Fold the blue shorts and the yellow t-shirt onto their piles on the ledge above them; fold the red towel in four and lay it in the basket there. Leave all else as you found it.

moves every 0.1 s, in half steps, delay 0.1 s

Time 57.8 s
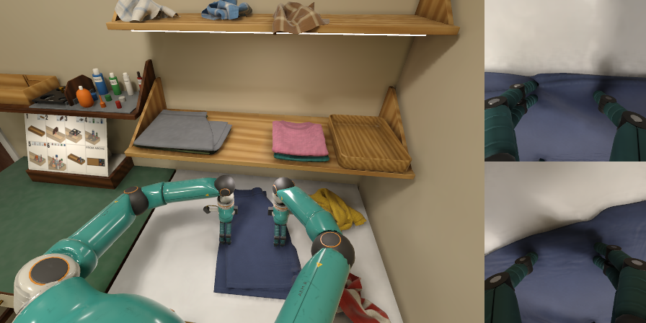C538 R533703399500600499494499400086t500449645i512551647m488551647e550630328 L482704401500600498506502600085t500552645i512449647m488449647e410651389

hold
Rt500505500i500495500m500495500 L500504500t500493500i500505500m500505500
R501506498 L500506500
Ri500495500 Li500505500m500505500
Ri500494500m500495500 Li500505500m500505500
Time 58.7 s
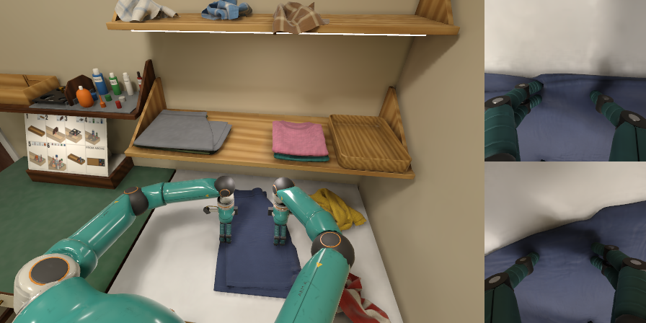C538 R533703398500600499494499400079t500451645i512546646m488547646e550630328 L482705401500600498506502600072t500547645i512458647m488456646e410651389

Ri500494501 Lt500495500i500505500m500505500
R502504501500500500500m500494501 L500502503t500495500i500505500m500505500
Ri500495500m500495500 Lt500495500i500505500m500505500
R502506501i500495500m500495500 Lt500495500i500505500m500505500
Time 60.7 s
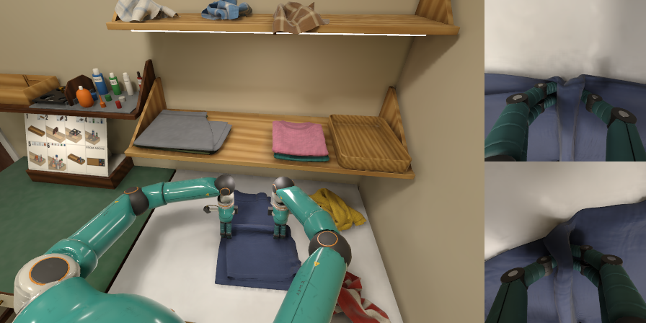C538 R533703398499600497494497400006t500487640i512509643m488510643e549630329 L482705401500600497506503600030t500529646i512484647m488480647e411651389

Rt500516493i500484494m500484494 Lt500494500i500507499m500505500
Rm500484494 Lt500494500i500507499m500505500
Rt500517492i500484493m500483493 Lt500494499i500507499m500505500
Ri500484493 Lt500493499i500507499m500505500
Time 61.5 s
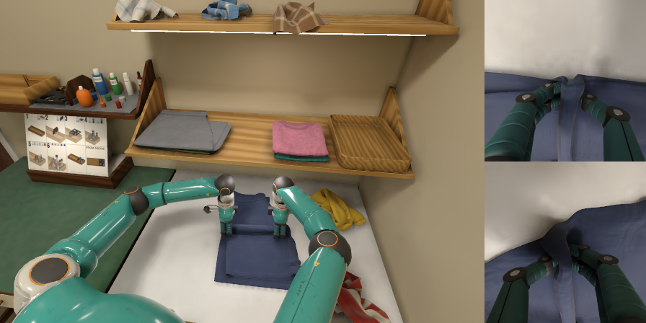C538 R533703398499600496494496400004t500487642i512507645m488508644e549630329 L482705401500600497506503600014t500523646i512493648m488490647e411651389

L499504502m500507499
Ri500483492 Lm500507499
Lm500507499
Lt500488496i500511495m500509496
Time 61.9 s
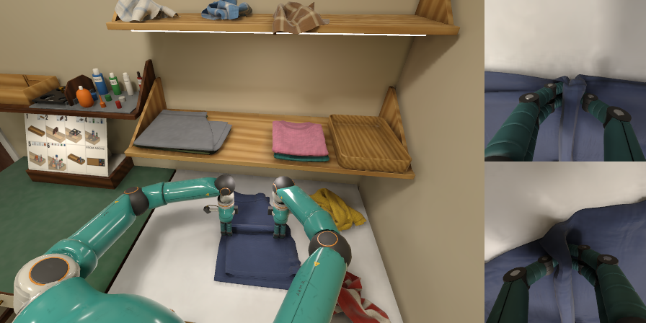C538 R533703398499600497494496400004t500487642i512507645m488508645e549630329 L482705401500600497506503600012t500524646i512495648m488494648e411651389

Rm500482491 Lt500477491i500520490m500516491
Lt500470485i500525485m500521487
Lt500472487
Lt500473487i500522487
hold
R502504501501500498500 L498502499m500518490
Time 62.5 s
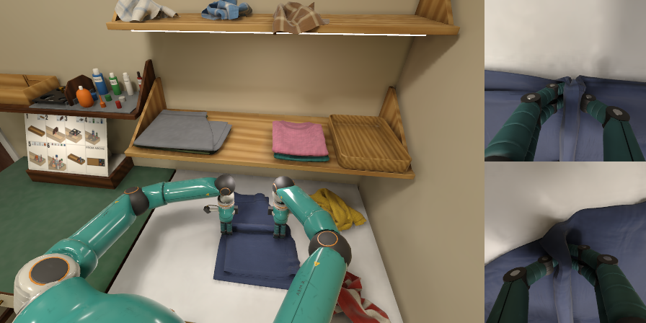C538 R533703398499600497494496400004t500486642i512507645m488508645e549630329 L483705401500600497506503600004t500520645i512499647m488499645e411651389

R503498497507500498500 L498494496506500499500
R501488493514500499500 L496484492514500499500
R499480489520502498500i500483491 L495476491520500498500
R499472486521502499500t500520490 L496470489521500499500
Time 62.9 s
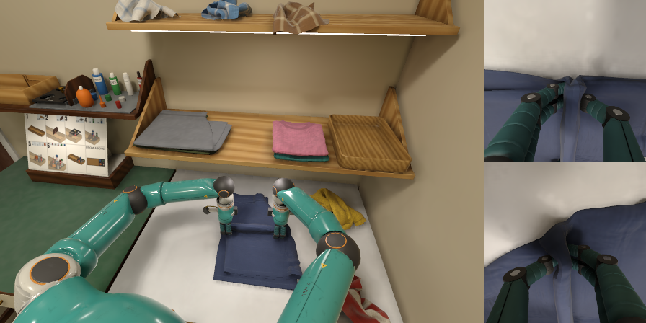C538 R533701398500600504494504400004t500486642i512507645m488508645e553628326 L482702400500600504506496600003t500520645i512499646m488499645e410650390

R499468486524500499500 L496464489524500499500
R498464483524500499500 L496460486524500499500
R496458479524502499500 L493456484523502498500
R495450478524504499500i500483492 L491450482523504498500e495460506
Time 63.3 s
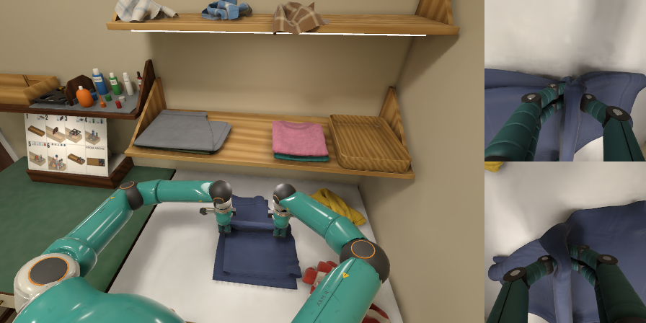C538 R532694394501598521494521402004t500486642i512506644m488507645e562622317 L482694397502598521507479597003t500520645i512500646m488499645e408646390

R493440474523506498500 L490440481523504498500e498444506
R491430470523506498500 L489432478523504498500e499432504
R490422468524506499500m500482491 L488426477523504498500e496418502
R489418466524506499500t500521490 L488422477524506499500e501408496
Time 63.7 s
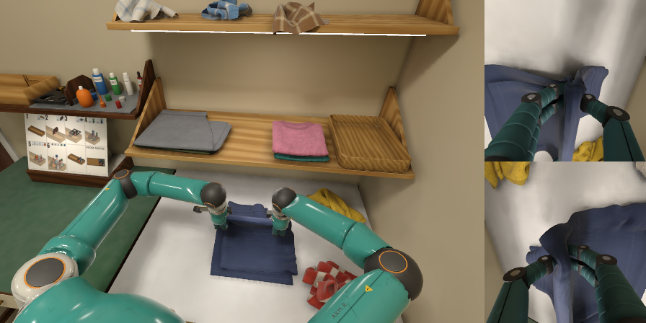C538 R530681389504592538491538408004t500486643i512506645m488507645e569615307 L480680393505592538509461592003t500520645i512500646m488499645e407635392

R489416466524508496500 L487418481524506499500e495400491
R490416468522508495500 L485418483523506498500e492414488
R487414471522508495500i500483491m500482491 L486418486521508496500
R487412471522510495500 L486416489521508496500e484426482
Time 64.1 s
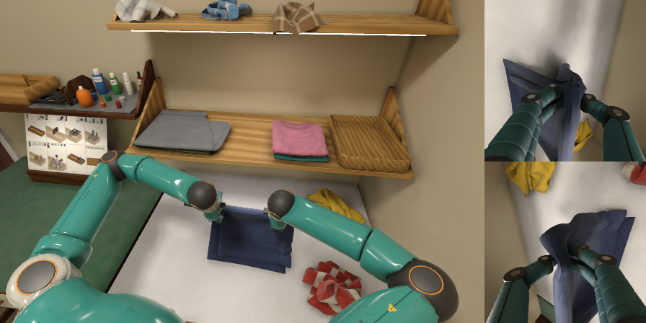C538 R528663382508584554487554417004t500486643i512506645m488507645e572607296 L477662389509584554513445583003t500520645i512500646m488499645e406615390

R486410473522510495500t500522489e498462467 L486414489522508495500e479412475
R486410473522510495500e494460472 L486412489522508495500e474418471
R486408473522512495500 L486412491522510495500e476440475
R486410476522512495500i500482491 L488412493522510495500e480464484
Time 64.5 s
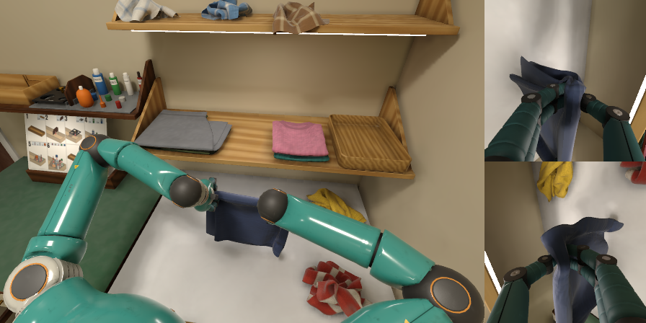C538 R524643376515573566484568429004t500486643i512506645m488507645e572599289 L475643387516573566516432571003t500520645i512500646m488499645e402598385

R486408479523510493500 L488410493522508495500
R488408480523508493500 L488412493522508495500
R490408481521508494500m500481491 L489410494521508494500
R488410483519508492500 L489412494521506494500
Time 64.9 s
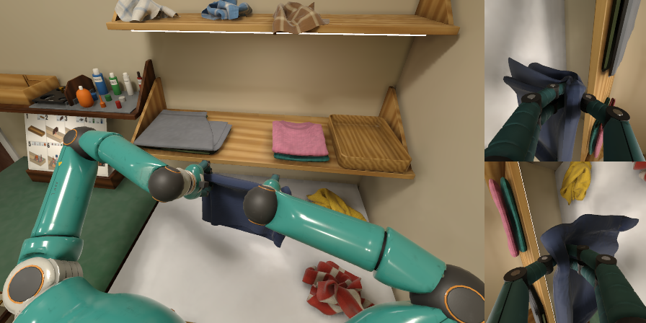C538 R521624371522560577483580442004t500485643i512506645m488507645e570592286 L472623386523560576518420558003t500520645i512500646m488500645e397590381

R487412484520508491500e482464490 L488414496519506492500
R489414486520506491500 L490416497519506492500
R489414486519506492500 L491418495519504492500
R490416487518506494500e486484507 L491420495519504492500e478474479
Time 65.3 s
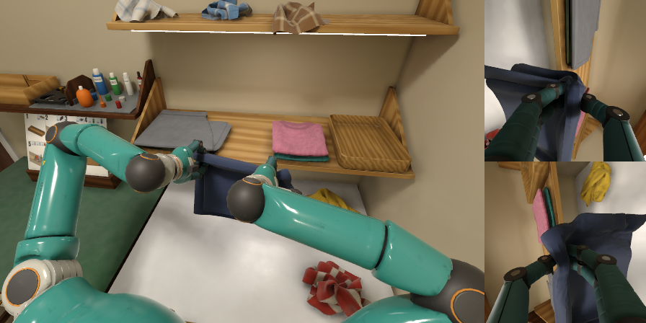C538 R518605368529547583485588456004t500485643i512506645m488506645e567586284 L470604385530547583516412545003t500520645i512500646m488500645e392584377

R490420487518506494500 L491422498519504492500e475476480
R490424490518506494500 L491424498516504493500
R490426490516506493500 L491426498516506493500
R492430491516506493500 L493430499516506493500
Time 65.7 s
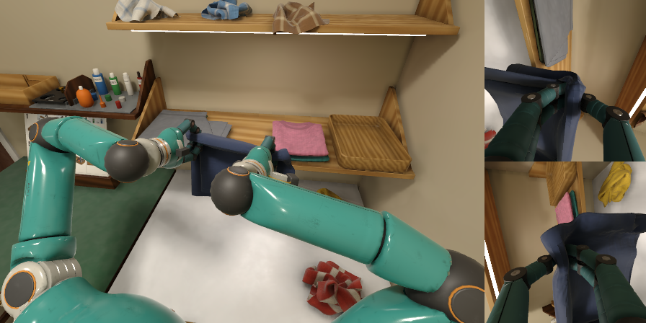C538 R516587365534534587488594468004t500485643i512506645m488506645e564581285 L469587384535535587512406532003t500520645i512501646m488500645e388579373

R492434491516504493500e486488511 L494434501515504494500
R492436494515504494500e487492515 L494436501515504494500
R495440496514504496500 L496442499515504494500
R494444495512504495500 L494446501512502495500
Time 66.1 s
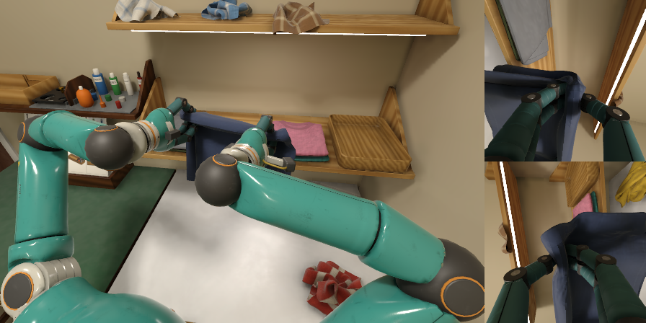C538 R514573364538523589491597479004t500485644i512505645m488506645e560578286 L467573384539523589509403521003t500520645i512501646m488500645e384577370

R494450495512504495500 L496448502512502495500
R495458496511504496500t500523488 L496456502509504495500
R498474499 L499474502505502497500
R500490500 L499490502
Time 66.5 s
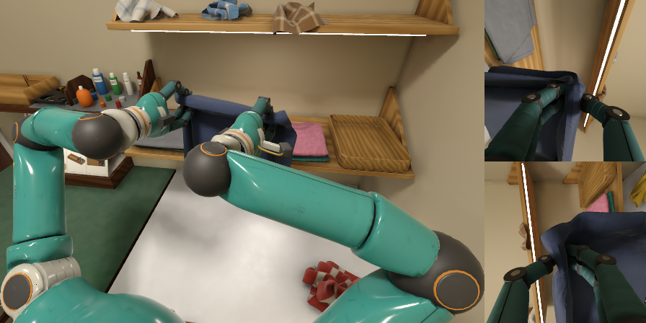C538 R513563363541515590494599487004t500485644i512505645m488506645e557575287 L466563384542515590506401514003t500520645i512501646m488500645e383576369

hold
hold
hold
hold
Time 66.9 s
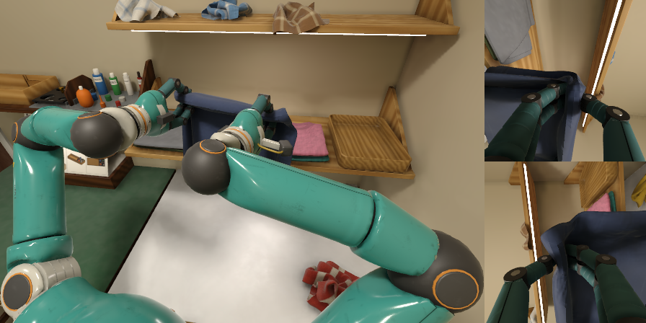C538 R513562363541515590494599487004t500485644i512505645m488506645e557575287 L467562384541514590506401513003t500520645i512501646m488500645e383575369

hold
R501500498
hold
hold
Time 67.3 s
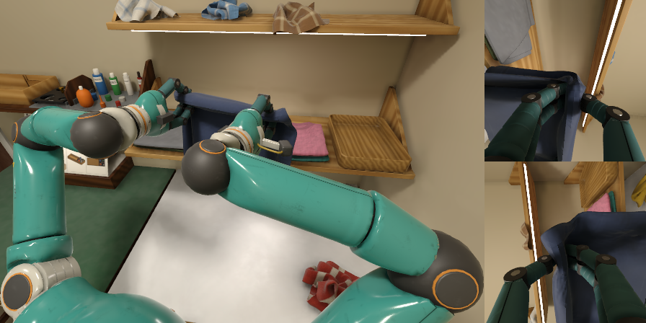C538 R513562363541514590494599487004t500485644i512505645m488506645e557575287 L467562384541514590506401513003t500520645i512501646m488500645e383575369

hold
hold
hold
hold
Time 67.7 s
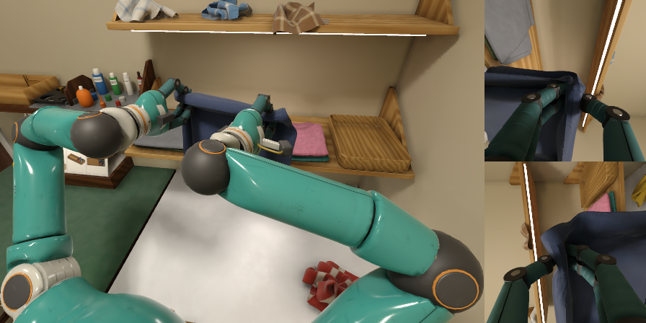C538 R513562363541514590494599487004t500485644i512505645m488506645e557575287 L467562384541514590506401513003t500520645i512501646m488500645e383575369

hold
hold
B500500501
B500501503
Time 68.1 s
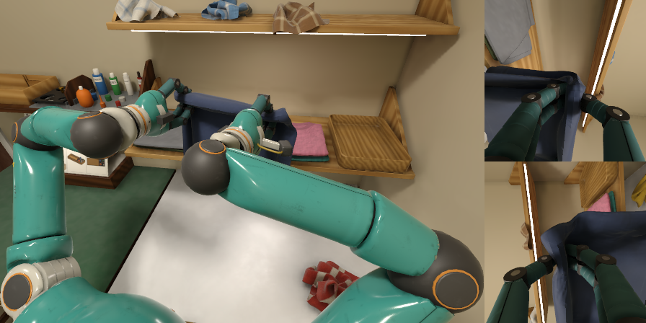C538 R513562363541514590494599487004t500485644i512505645m488506645e557575287 L466562384541514590506401513003t500520645i512501646m488500645e383575369

B500503506
B500505508
B500506511
B500507513
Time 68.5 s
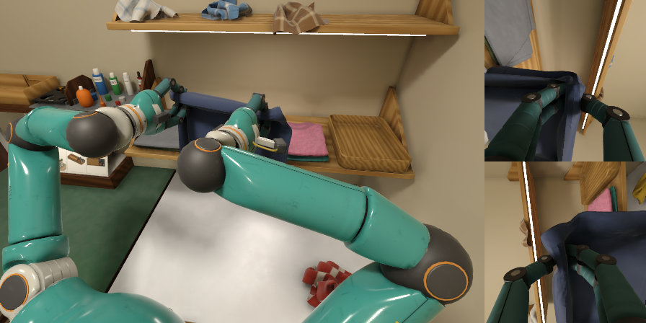C538 R510562365540514591494599487004t500485644i512505645m488506645e555575290 L463562385540514591506401513003t500520645i512501646m488500645e380575368

B499508514
B499508515
B500508516
B500509517
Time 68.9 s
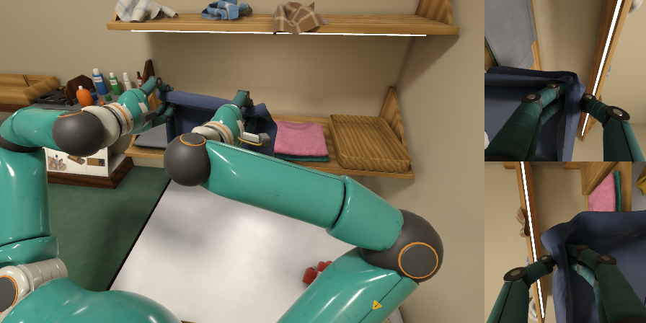C538 R502562369535514592495599487004t500485644i512505645m488506645e551575296 L454562387535514592505401513003t500520645i512501646m488500645e373575367

B500509516
B500508515
B500507514
B499507513
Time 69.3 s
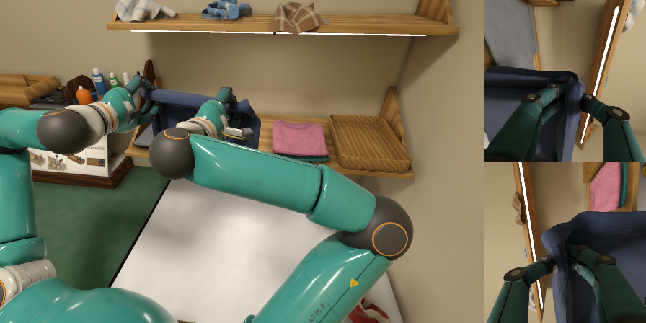C538 R493562373531514594495599486004t500485644i512505645m488506645e546575303 L445562389531514594505401514003t500520645i512501646m488500645e364575365

B499506511
B500504508
B500503505
hold
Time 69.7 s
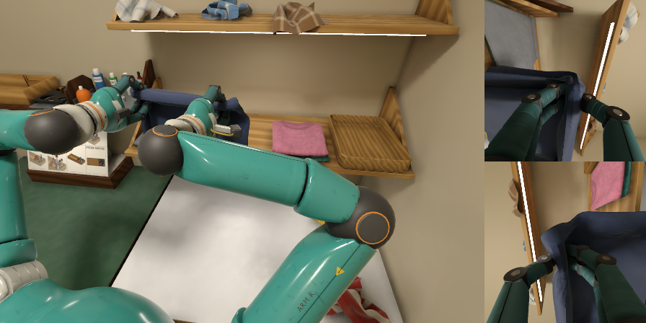C538 R488562376528514595496599486004t500485644i512505645m488506645e542575307 L439562390528514595504401514003t500520645i512501646m488500645e359575363

hold
hold
R500500500
R500500500 L500500500
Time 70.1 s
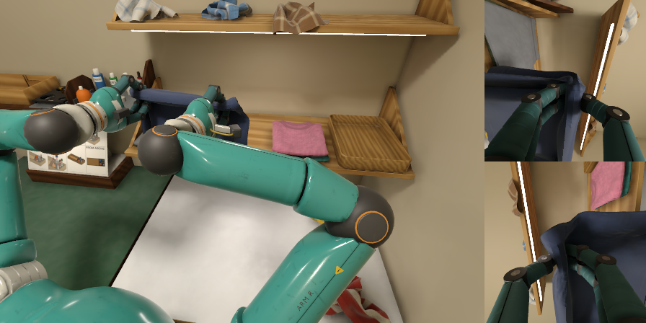C538 R488562376528514595496599486004t500485644i512505645m488506645e542575307 L439562390528514595504401514003t500520645i512501646m488500645e358575363

hold
hold
hold
hold
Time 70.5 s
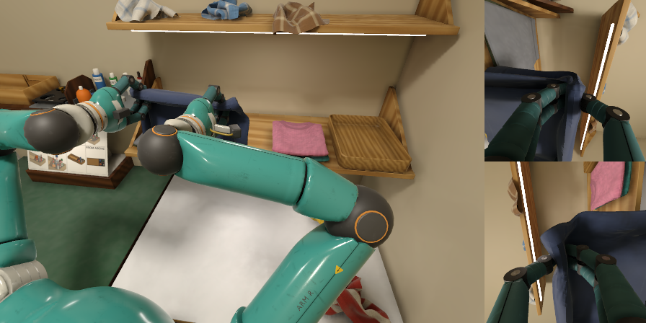C538 R488562376528515595496599486004t500485644i512505645m488506645e542575308 L439562390528514595504401514003t500520645i512501646m488500645e358575363

hold
hold
hold
hold
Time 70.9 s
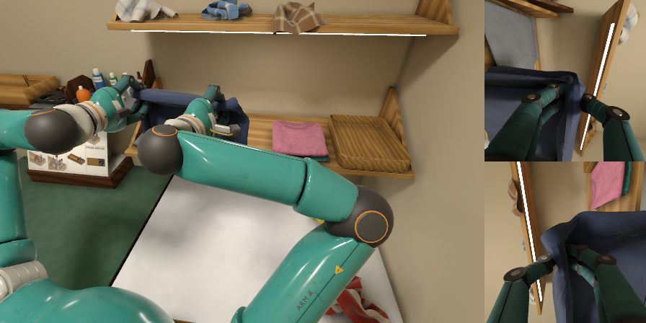C538 R488562376528515595496599486004t500485644i512505645m488506645e542575308 L439562390528514595504401514003t500520645i512501646m488500645e358575363

hold
hold
hold
hold
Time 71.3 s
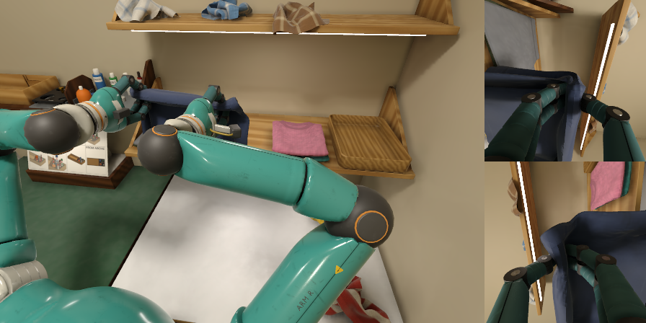C538 R488562376528515595496599486004t500485644i512505645m488506645e542575307 L439562390528515595504401514003t500520645i512501646m488500645e358575363

hold
B500500506
B500500521
B500500538
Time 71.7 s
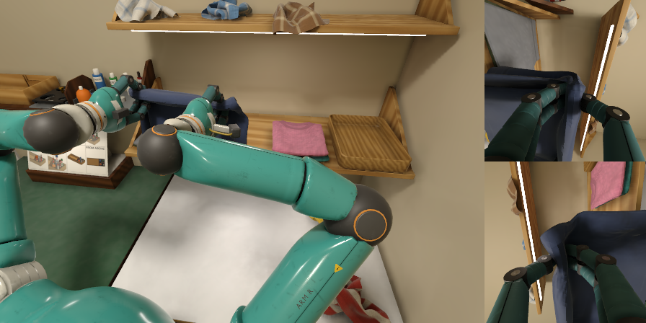C538 R486562376527515595496599486004t500485644i512505645m488506645e542575308 L437562390527515595504401514003t500520645i512501646m488500645e358575363

B500500548
B500500547
B500500537
B500500519
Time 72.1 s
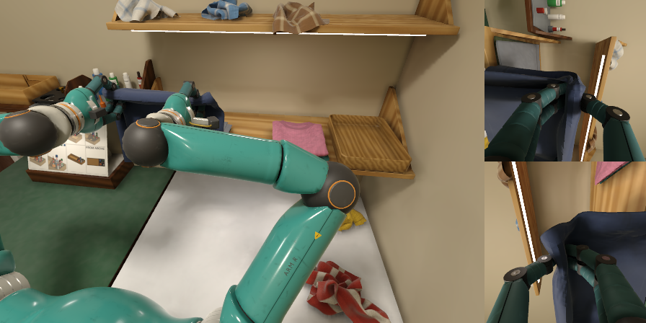C538 R471562383513515598498599486004t500485644i512505645m488506645e536575322 L421562390513514598502401514003t500520645i512501646m488500645e346575352

hold
hold
hold
hold
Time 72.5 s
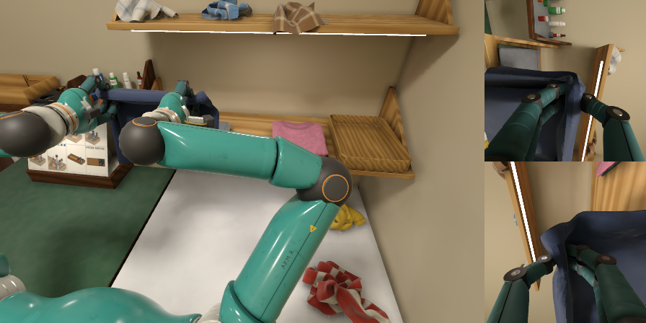C538 R469562384512515598498599486004t500485644i512505645m488506645e534575326 L419562390512514598502401514003t500520645i512501646m488500645e344575349

hold
L500500500
hold
hold
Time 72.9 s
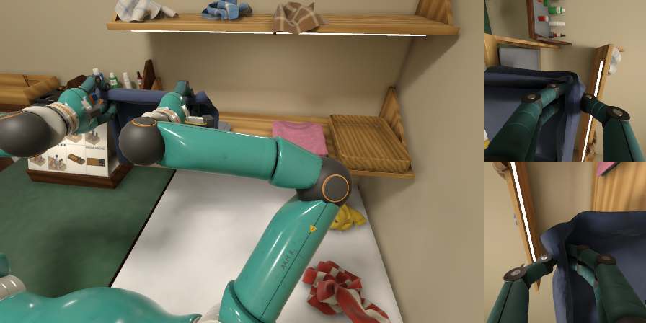C538 R469562384512515598498599486004t500485644i512505645m488506645e534575326 L419562390512514598502401514003t500520645i512501646m488500645e344575350

hold
hold
hold
hold
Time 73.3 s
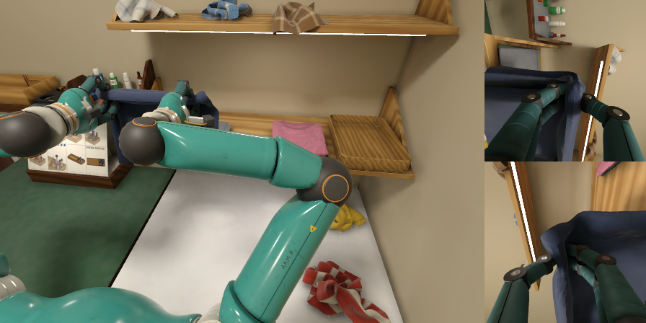C538 R469562384512515598498599486004t500485644i512505645m488506645e534575326 L419563390512514598502401514003t500520645i512501646m488500645e344575350

hold
hold
hold
hold
